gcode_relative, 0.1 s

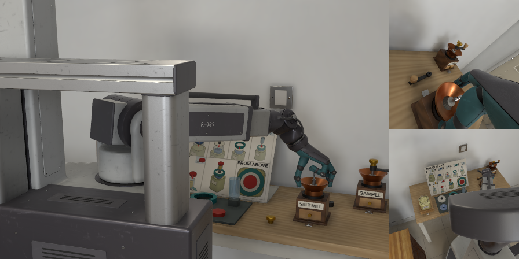R 554 -399 119, 0 0 -100, 37 -93 0, 83, tips 15 0 122, 24 100 120, 6 96 123, -8 29 64, -17 31 57. Base. Camera -942 -459 594, 94 28 -21, 29 -96 0

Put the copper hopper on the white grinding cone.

G91 G1 X-0.4 Y-0.1 Z-0.1 A0.0 B0.0 C0.0 S67.2
